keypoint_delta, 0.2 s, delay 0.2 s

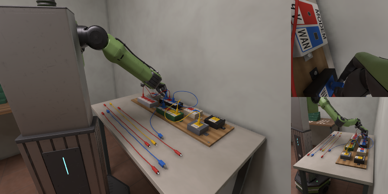R 146 386 1034, 45 77 -45, 69 2 73, 0, tips 16 42 122, 15 66 126, 7 44 64, -10 38 59. Base. Camera 1258, -1 36 93, 100 2 0

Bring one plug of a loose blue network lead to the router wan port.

R500497500499499497505499504t500496500i500504500m500500500r500500500 B500500500
